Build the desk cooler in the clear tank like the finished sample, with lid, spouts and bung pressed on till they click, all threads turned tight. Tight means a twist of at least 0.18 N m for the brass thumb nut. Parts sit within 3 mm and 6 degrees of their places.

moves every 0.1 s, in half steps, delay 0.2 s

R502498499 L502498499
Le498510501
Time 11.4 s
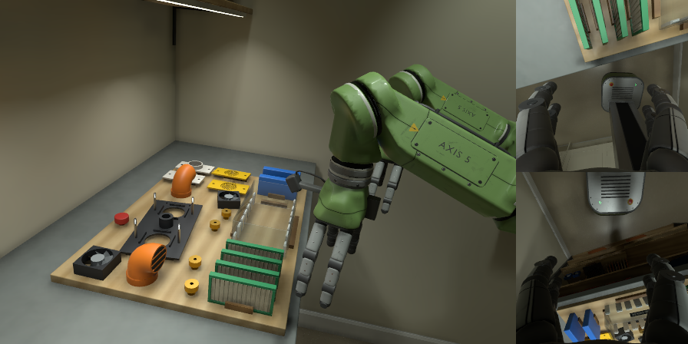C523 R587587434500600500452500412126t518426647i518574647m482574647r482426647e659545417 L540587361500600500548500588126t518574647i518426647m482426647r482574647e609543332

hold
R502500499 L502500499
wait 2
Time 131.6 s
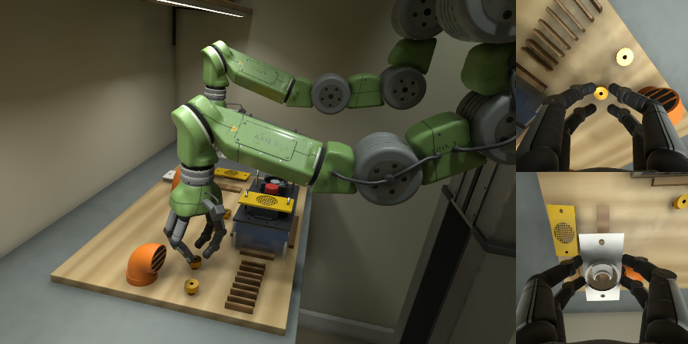C523 R479587484498600500479500402053t518466646i518535646m482535646r482466646e556538473 L482606390500600500416500445017t518517646i518484646m482484647r482517647e558549375

R559480400
R559482400
R559484400
R559488400
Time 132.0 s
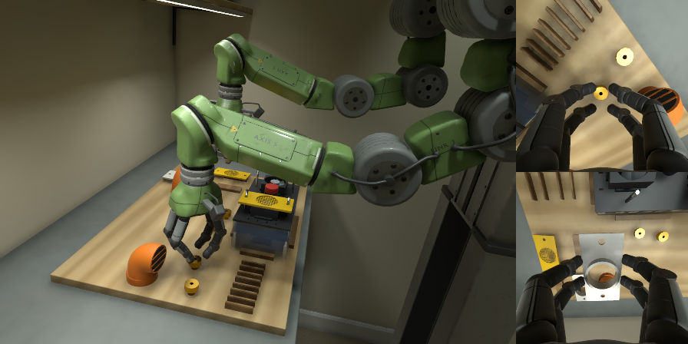C523 R491582464498600500479500402053t518466646i518535646m482535646r482466646e567537466 L482606390500600500416500445017t518517646i518484646m482484647r482517647e558549375

R559490400
R559494400
R559496400
R559500400
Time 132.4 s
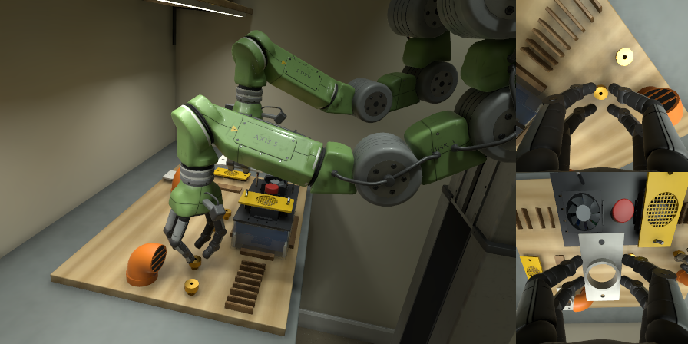C523 R503579443499600500479500402053t518466646i518535646m482535646r482466646e576538462 L482606390500600500416500445017t518517646i518484646m482484647r482517647e558549375

R553508413
R541514434e508506486 Le498502500
R525514461
R511508484498498498500
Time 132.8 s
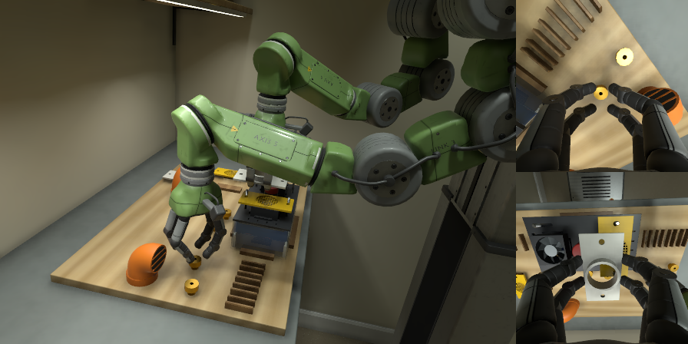C523 R515579423499600501479500402053t518466646i518535646m482535646r482466646e580540458 L482606390500600500416500445017t518517646i518484646m482484647r482517647e558549375

hold
R502500502
hold
hold
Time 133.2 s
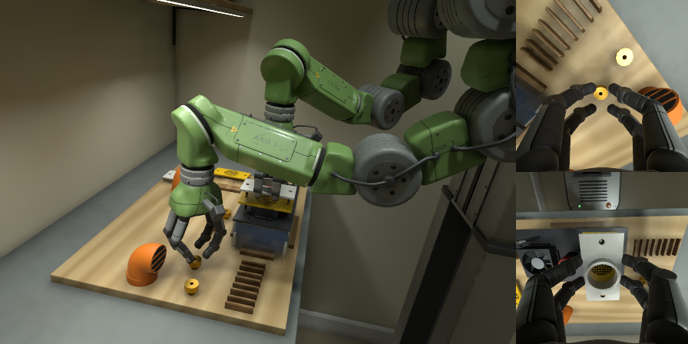C523 R517581418500600500480500402053t518466646i518535646m482535646r482466646e580540457 L482606390500600500416500445017t518517646i518484646m482484647r482517647e558549375

hold
R502500502
hold
hold
R502498502
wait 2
R502500502
hold
R500504502
R500506500500502502500
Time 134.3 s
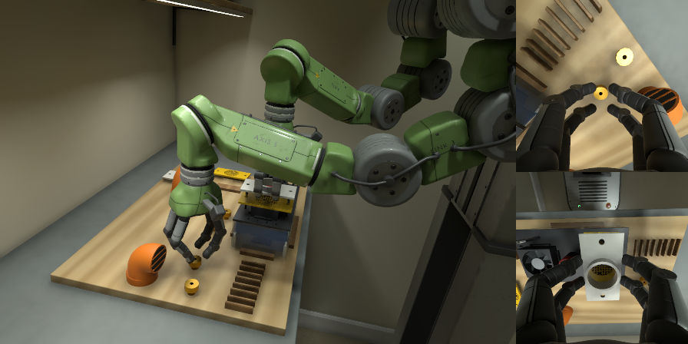C523 R518581418500600500480499402053t518466646i518535646m482535646r482466646e581540457 L482606390500600500416500445017t518517646i518484646m482484647r482517647e558549375

R500512500
R502514502500500502500
R504510501
hold
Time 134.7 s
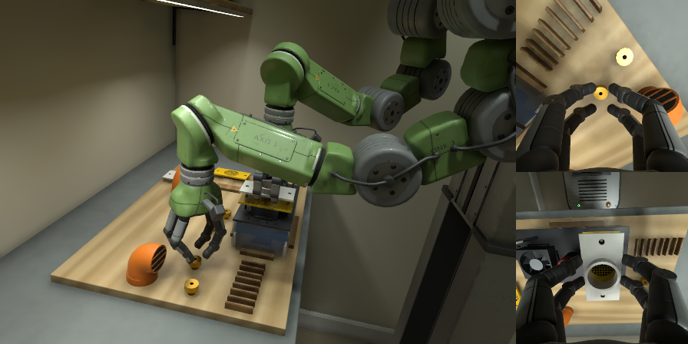C523 R517583418499600500479500402053t518466646i518535646m482535646r482466646e581542457 L482606390500600500416500445017t518517646i518484646m482484647r482517647e558549375

hold
R502500502
R502502502
R502512502
R502522500
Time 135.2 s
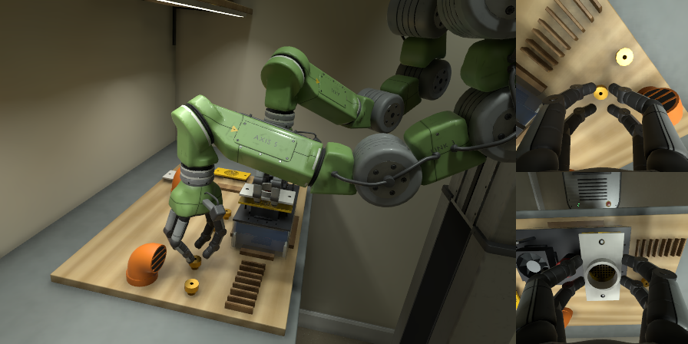C523 R517584418499600500480500402053t518466646i518535646m482535646r482466646e581543458 L482606390500600500416500445017t518517646i518484646m482484647r482517647e558549375

R502518500
hold
hold
L503512504
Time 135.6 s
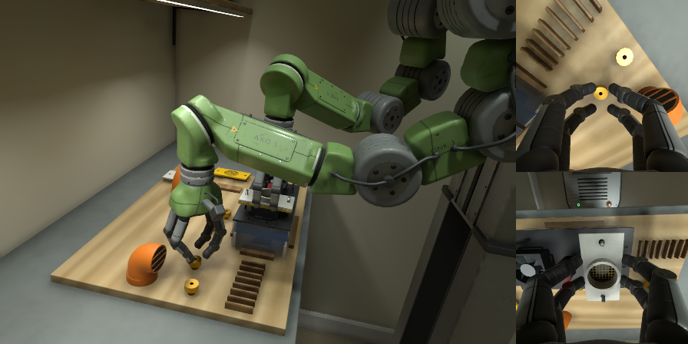C523 R517588418499600500480500402053t518466646i518535646m482535646r482466646e581545458 L482606390500600500416500445017t518517646i518484646m482484647r482517647e558549375

L503524506
L503528504
L502524500
L502516500
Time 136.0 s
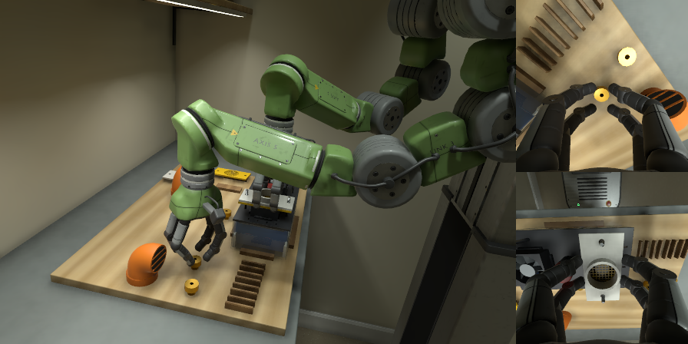C523 R517588418499600500480500402053t518466646i518535646m482535646r482466646e582545458 L483608390500600500416500445017t518517646i518484646m482484647r482517647e558550375

hold
hold
hold
hold
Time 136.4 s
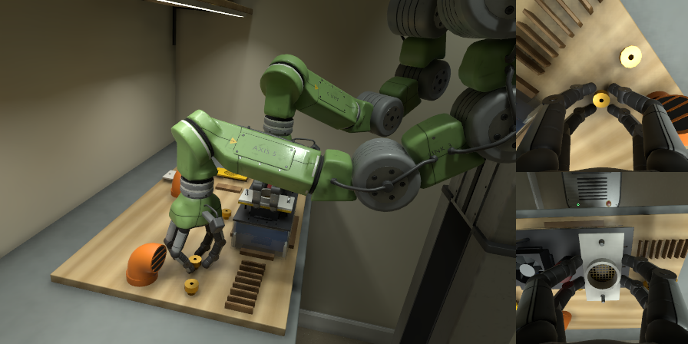C523 R517588418499600500480500402053t518466646i518535646m482535646r482466646e582545458 L483612390500600500416500445017t518517646i518484646m482484647r482517647e558551375

hold
L502498502
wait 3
Rt500506500i500491499m500491499r500509499 Lt500496500i500504500m500505500r500495500
Rt500499500i500499500m500499500r500501500
Ri500501500m500501500r500499500 Lt500496500i500504500m500505500r500495500
Rt500499500i500502500m500502500r500499500 Lt500496500i500504500m500505500r500495500
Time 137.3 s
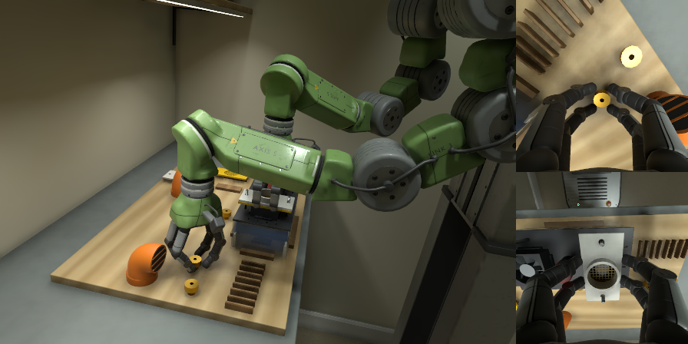C523 R517588418499600500480500402054t518465646i518535646m482535646r482465647e582545458 L483612390500600500416500445013t518514646i518485646m482486647r482514647e558551375

Rt500499500i500502500m500502500r500498500 Lt500496500i500504500m500505500r500495500
Rt500498500i500503500m500503500r500498500 Lt500496500i500505500m500506500r500495500
Rt500494500i500505500m500505500r500494500 Lt500496500i500505500m500505500r500495500
Rt500495500i500504500r500495500 Lt500496500i500505500
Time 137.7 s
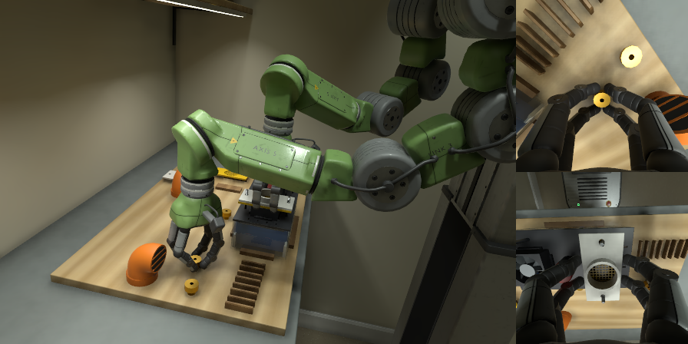C523 R517588418499600500480500402058t518464646i518538646m482537646r482463647e582545458 L483612390500600500416500445004t518509646i518490646m482492647r482509647e558551375

Lt500498500i500504499m500506498r500495498
Lt500493497i500512495m500514494r500486494
Lt500490495i500515493m500517492r500483492
Li500514493m500516492
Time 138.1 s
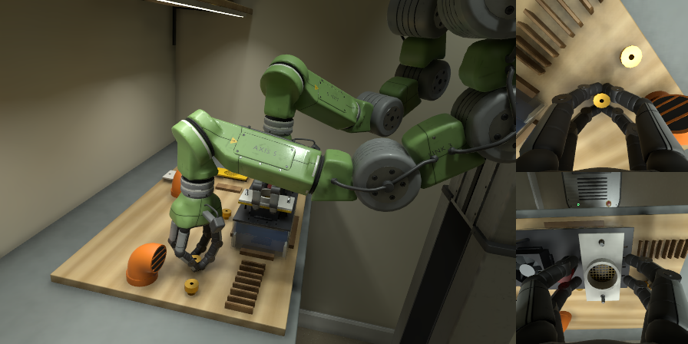C523 R517588418499600500480500402067t518459646i518541646m482542646r482459647e582545458 L483612390500600500416500445000t518507647i518493647m482494648r482507647e558551375

Lt500489494i500516491m500518490r500481490
Lt500491495m500517490
R502488502 Li500514493r500483491
R502470502 Lt500490495i500514492
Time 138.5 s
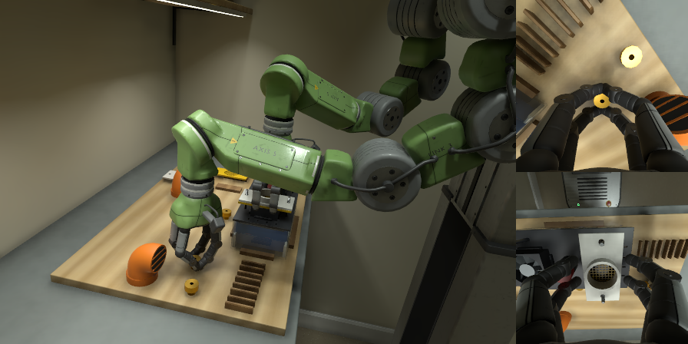C523 R517588418499600500480500402067t518459646i518542646m482542646r482459647e581545458 L483612390500600500416500445000t518504645i518497645m482497646r482503646e558551375

R500456510
R496454523 Li500515492m500518490r500482490
R490460545 Lt500489495
R484470568500502498500 L502498502
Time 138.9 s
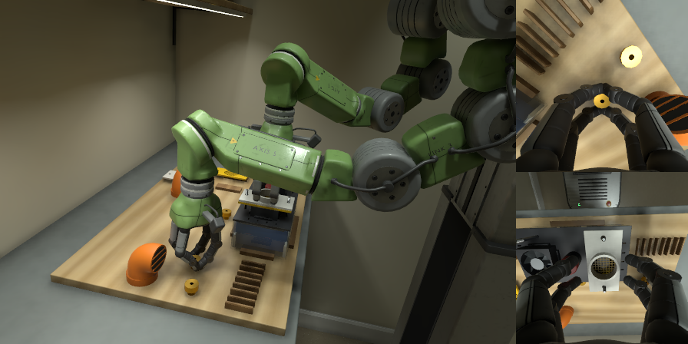C523 R517582419498600500480499402067t518459646i518542646m482542646r482458647e581542458 L483612390500600500416500445000t518504645i518497645m482497646r482504646e558551375

R481484585 Li500516492m500519490r500481490
R478496591502502500500 Lt500488494
R478506591502502500500 L504484501i500516491m500519489r500481489
R478512591 L506456501i500517491r500480489
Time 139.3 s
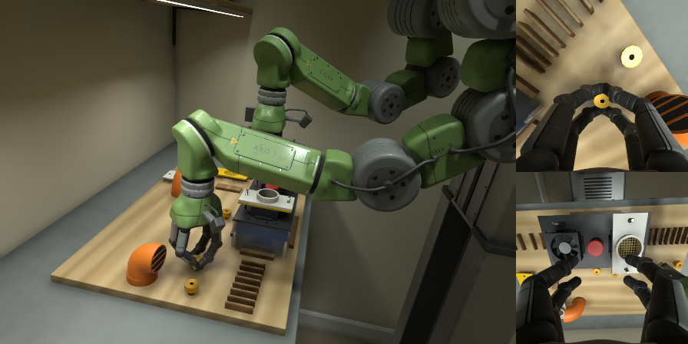C523 R513576434499600499478499402067t518459646i518542646m482542646r482458647e582537461 L483612390500600500416500445000t519505646i518497645m482497646r482503646e558551375

R478516591502502500500 L516430507500506502500m500520489
R478518591 L531410517500516500500t500487493i500518490m500521488r500479488
R480520589502502502500 L549408526500526500500t500485492i500521488m500523486r500477486
R480524589502504502500 L561416534500534498500
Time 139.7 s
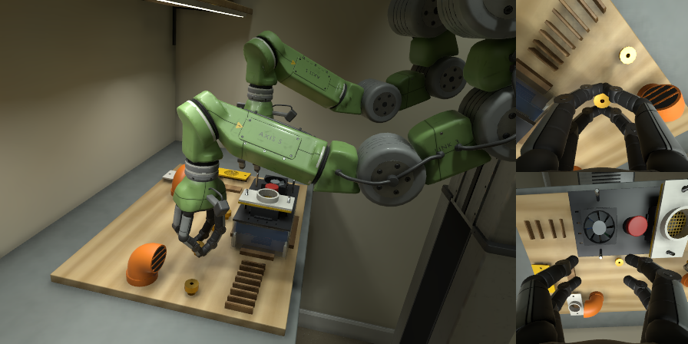C523 R508579453500600499477499403067t518459646i518542646m482542646r482458647e581538465 L485602391499600500415499448000t519505646i518497645m482497646r482503646e559549375

R480528589 L570430538500538498500
R477530587500502500500 L572442540500538498500
R477532587 L572456540500540498500
R479534585502502500500 L572464538500540498500r500476486e535490490
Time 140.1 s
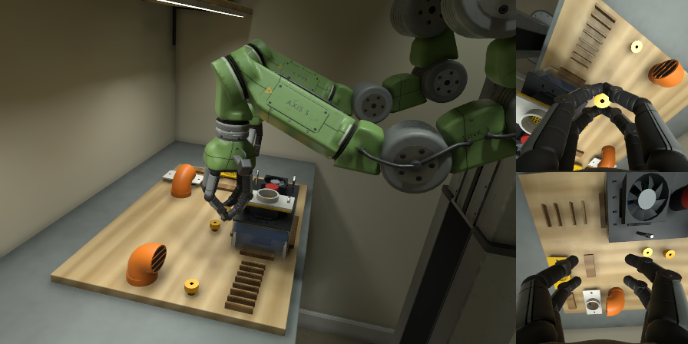C523 R503585472500600500475500403067t518459646i518542646m482542646r482458647e579540468 L497585398499600500405499470000t519504646i518497645m482497646r482503646e567543374

R478536583e474508523 L572470540500540498500e530498488
R480540583502502502500 L572476540500540498500e528494487
R480544579e486504515 L572482540500540498500e527492483
R481550575502502502500 L574490537501540496500e525494481
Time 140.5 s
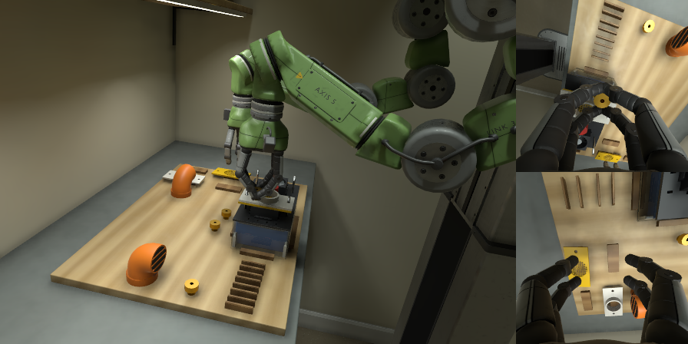C523 R498593490501600499474500403067t518459646i518542646m482542646r482458647e573542473 L512578407499600500400499498000t519505646i518497646m482497646r482503646e576540372

R485550562502502500500 L567500535501536496500i500521487
R489548541 L554514529500528498500
R493534519 L536516518500518498500
R499516506 L518510507502508498500
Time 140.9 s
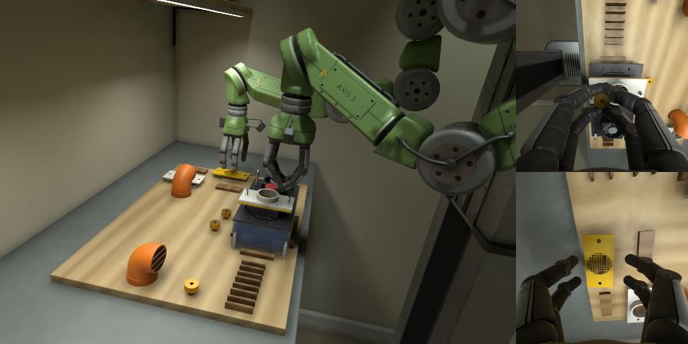C523 R495603505502600500473500404067t518459646i518542646m482542646r482458647e567543478 L526576414499600500403499524000t519505646i518497646m482497646r482503646e581540368

R502502500
hold
hold
hold
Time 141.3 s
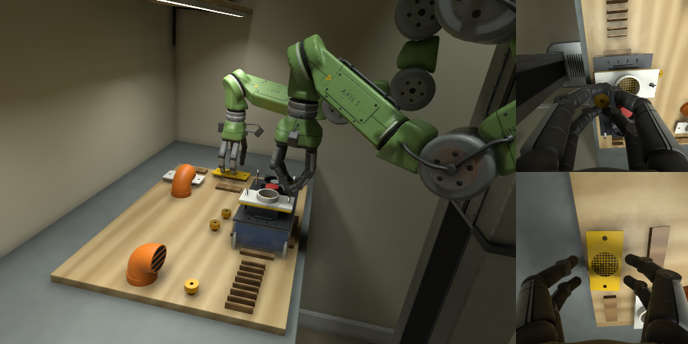C523 R494607507501600500473501404067t518459646i518542646m482542646r482458647e565545480 L529578416500600500404500530000t519505646i518497645m482497646r482503646e582541366

hold
R500498498
L502500498i500521488
Lm500524486
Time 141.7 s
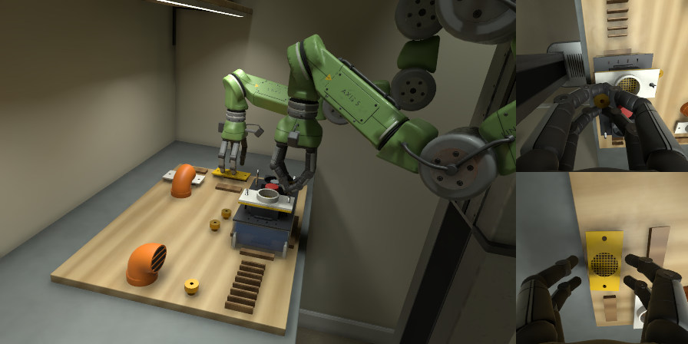C523 R494607507501600500473501404067t518459646i518542646m482542646r482458647e566545479 L529578416500600500404500530000t519505646i518497645m482497646r482503646e582541366

hold
hold
hold
L502500498
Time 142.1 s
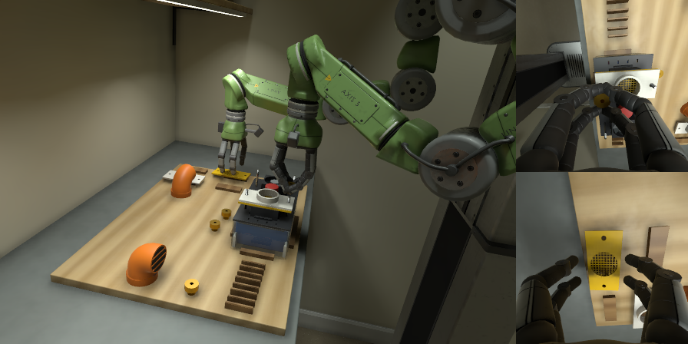C523 R494607507501600500473501404067t518459646i518542646m482542646r482458647e565545479 L529578416500600500404500530000t519505646i518498645m482497646r482503646e582541366

L501504496
L501506496
L501512496
L502516498
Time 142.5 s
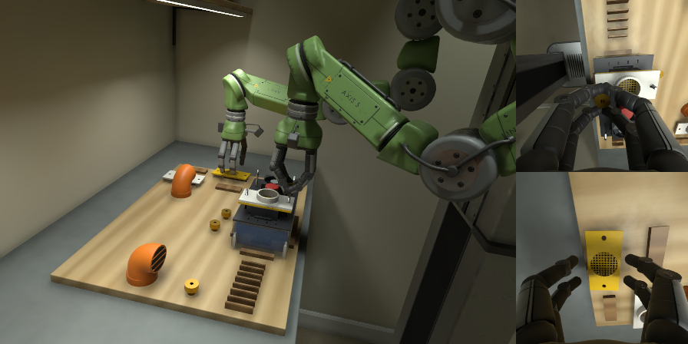C523 R494607507501600500473501404067t518459646i518542646m482542646r482458647e565545479 L529579415500600500404500530000t519505646i518498645m482497646r482503646e582542366

R502500498 L502510500t499483491
hold
hold
hold
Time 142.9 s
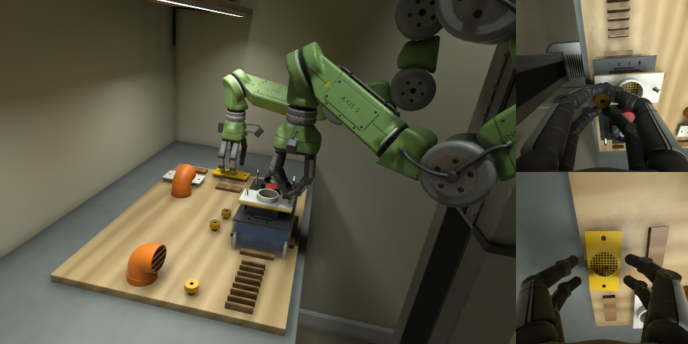C523 R494607506501600500473501404067t518459646i518542646m482542646r482458647e566545479 L529581415500600500404500529000t519505646i518498645m482497646r482503646e582543366

R502498500 L502506498
L502510498
L502508500m500525486
L502502500m500524486
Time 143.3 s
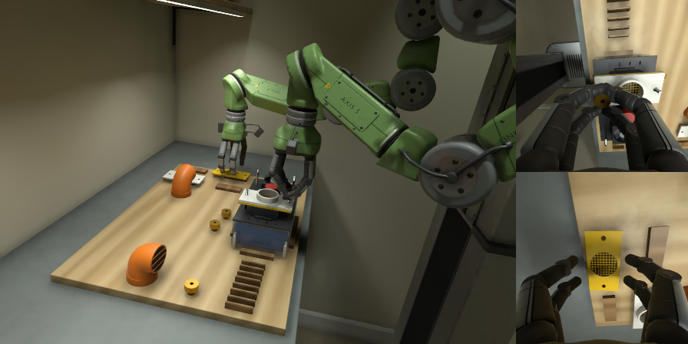C523 R494607506501600500473501404067t518459646i518542646m482542646r482458647e566545479 L529582415500600500404500530000t518505646i518498644m482497646r482503646e582544366

hold
Lt500486493i500517491m500521488r500480489
R502500500t500501500i500499500m500499500r500501500 Lt500488494i500514493m500519490r500483491
R502510498498502500500
R499522494 Lm500518490
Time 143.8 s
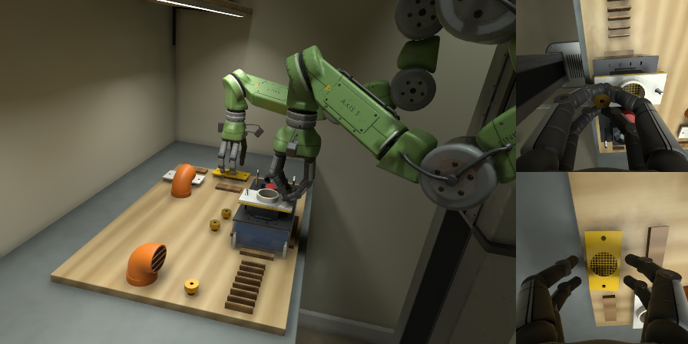C523 R494607506501600500473501404067t518459646i518542646m482542646r482458647e565545479 L529583415500600500404500530000t519505647i518498645m482496647r482503646e583545366

R499528494 Lt500487493i500515492m500520489r500482490
R502526498 Lm500519489
R504516499 Li500516492m500520489
R502504500 Lt500486492i500517491r500481489
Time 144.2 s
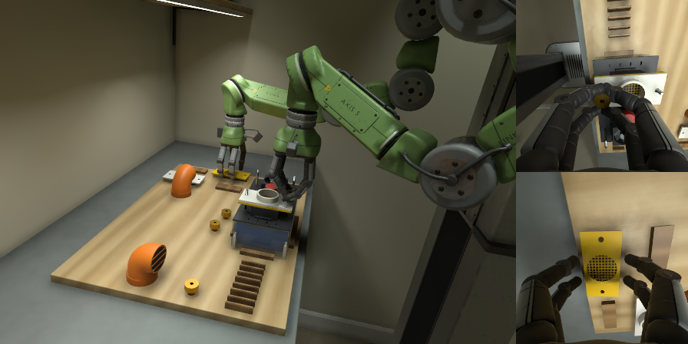C523 R494611506501600499472500404066t518459646i518541646m482541646r482459647e565546479 L529583415500600500404500530000t519506647i518498645m482496647r482503646e583545366

Lm500522488r500480489
Lm500521488
Rt500503500i500497500m500497500r500503500 Lt500486493
Rt500508500i500492500m500492500r500508500 Lt500492495i500509494m500513491r500489493
Rt500502500i500498500m500498500r500502500 Lt500504499i500495500m500497498r500504499
Rt500505499i500492499m500492499r500508499 Lt500513501i500484502m500486500r500515501
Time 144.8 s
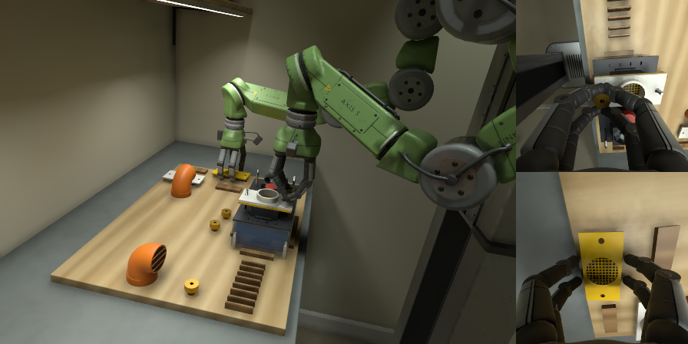C523 R494613506501600499472500404062t518461646i518539647m482540647r482461647e565547479 L529583415500600500404500530000t519506646i518498645m482496647r482503646e583545366

Rt500500501i500499500m500496500r500504500 Lt500515501i500481503m500483501r500518502
Rt500500501m500499500r500501500 Lt500509501i500484502r500515502
Rt500505499i500493499m500494499r500507499 Li500494501m500494501r500506501
Rt500510498i500486498m500486498r500514498 Li500499500m500499500r500501500
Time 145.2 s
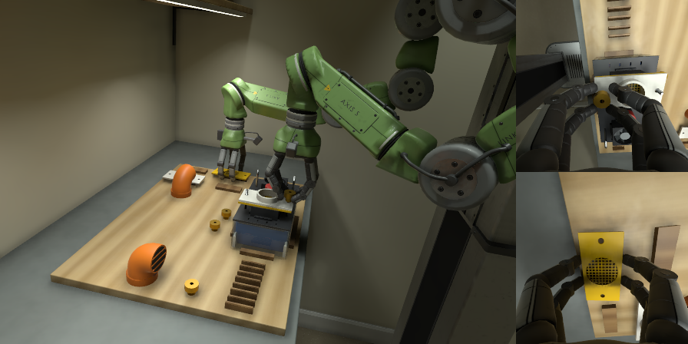C523 R494613506501600499472500404056t518464647i518536646m482536646r482464647e565547479 L529583415500600500404500530020t519519647i518483646m482483646r482517646e583545366

Rt500512497i500482496m500482496r500518496 Li500501500
hold
L502496500
L502484500
R502494498 L502470498498498500500
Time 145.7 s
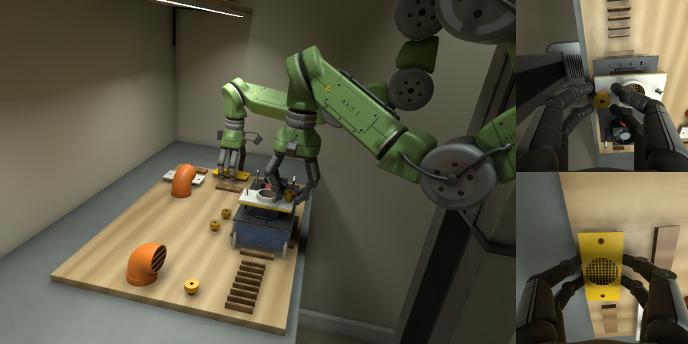C523 R494613506501600499472500404053t518466646i518534646m482534646r482466646e565547479 L529583415500600500404500530024t519520647i518480647m482480646r482520647e583545366

R505474493 L499466492498488500500
R509452484 L493470483500476500500
R522434462500498500500 L487480472500458502500e504490501
R532426441e536490475 L481490465500444502500e504500501
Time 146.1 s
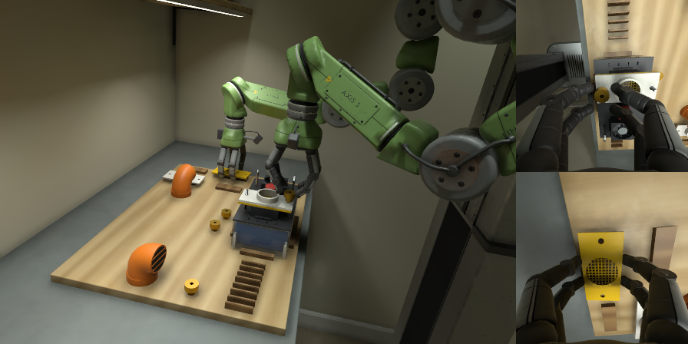C523 R494611505501600500472500404053t518466646i518534646m482534646r482466646e566547479 L528578415500600499404500526024t519520647i518480647m482480646r482520647e582541366

R541428425500496500500 L479498461500438500500e503506504
R544436419 L476504458500436500500
R544440415498496500500 L476508460500434500500
R545446413498496498500 L477512462500434500500
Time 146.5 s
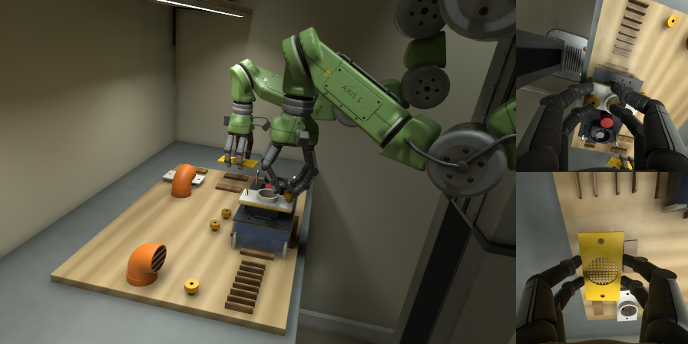C523 R500597495500600500474500404053t518466646i518534646m482534646r482466646e573544474 L524576408500600500401500490024t519520647i518480647m482480646r482520647e583540366

R547450410500496498500 L477514462500436502500e501514506
R549456410500496498500 L476514460498436502500e499518506
R550462408e538494487 L476516460498434502500
R550466406498496498500 L476518460500434500500
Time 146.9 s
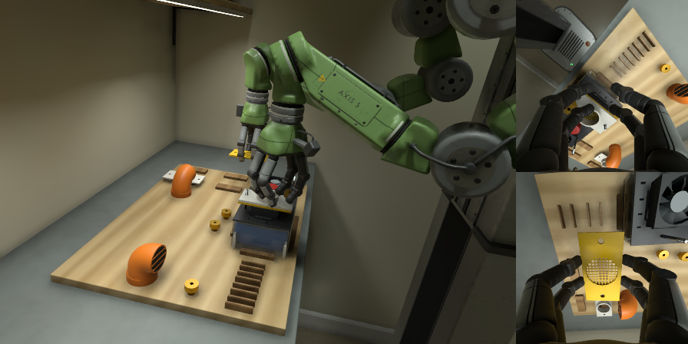C523 R509585477500600500476500403053t518466646i518534646m482534646r482466646e583541469 L519578400500600500417500445024t519520647i518480647m482480646r482520647e584540367

R550478406 L477524462500436500500
R547490412500496498500 L477522462500438502500
R535512437 L482526467498448502500
R522526464 L486522476498460500500
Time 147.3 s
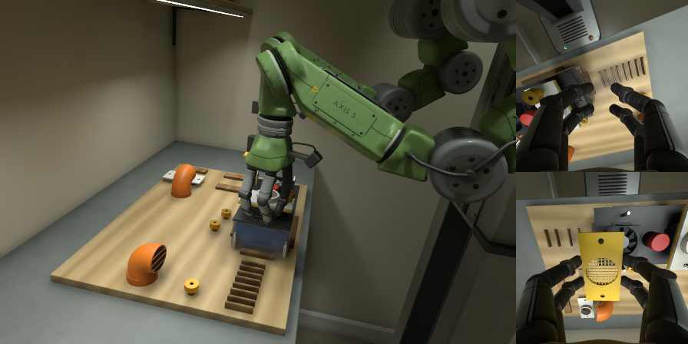C523 R519578457499600500479500402053t518466646i518534646m482534646r482466646e591540467 L514582391500600500451500413024t519520647i518480647m482480646r482520647e583542369

R509520484 L494514489500478500500
R503508495 L499504496
hold
hold
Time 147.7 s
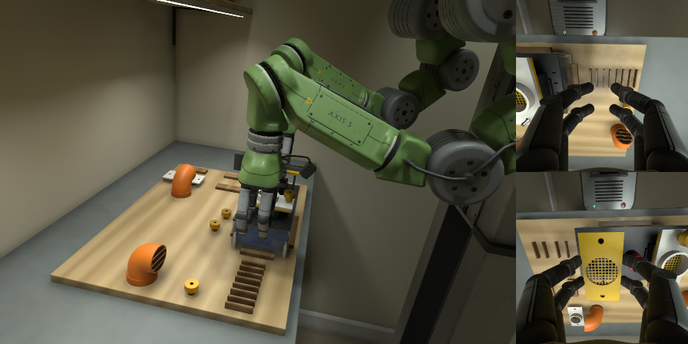C523 R524581448500600500480500402053t518466646i518534646m482534646r482466646e594542467 L510587386500600500480500402024t519520647i518480647m482480646r482520647e583544370

hold
hold
R502500500
R502502500
R502504500500500502500
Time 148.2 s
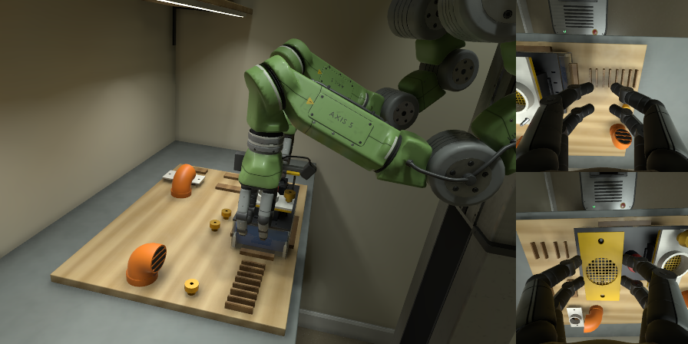C523 R524581448500600500480500402053t518466646i518534646m482534646r482466646e594542467 L510587386500600500480500402024t519520647i518480647m482480646r482520647e583544370

R502508500503500504500
R502514500503500504500e509506503
R502516500
R502512500
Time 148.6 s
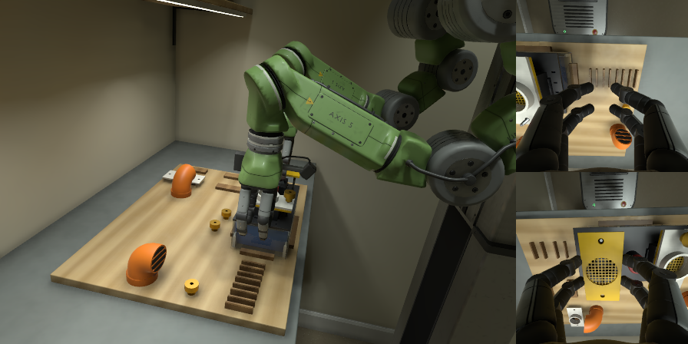C523 R524583448499600501480501402053t518466646i518534646m482534646r482466646e595544467 L510587386500600500480500402024t519520647i518480647m482480646r482520647e583544370

hold
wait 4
R502500502
hold
hold
